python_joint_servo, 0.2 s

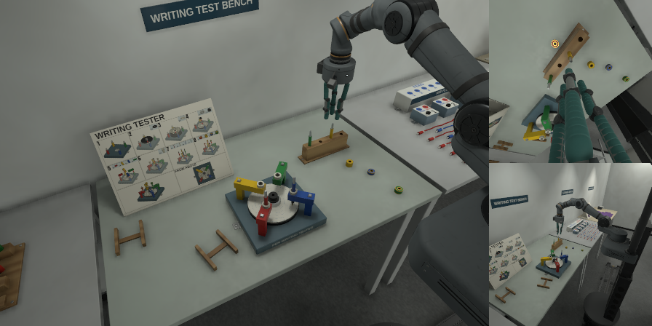R joints 19 -15 59 58 -21 75 -17, 690 -84 191, -1 0 -100, -14 -99 0, 28. Torso joints 865. Base. Camera -19 559 786, 70 -28 -66, -43 -90 -7
arm.servo_j([0.335, -0.266, 1.026, 1.019, -0.363, 1.309, -0.293])
arm.gripper.move(0.028)
torso.move(0.865)
base.move(0.000, 0.000, 0.000)

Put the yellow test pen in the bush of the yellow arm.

arm.servo_j([0.329, -0.218, 1.113, 0.906, -0.376, 1.329, -0.339])
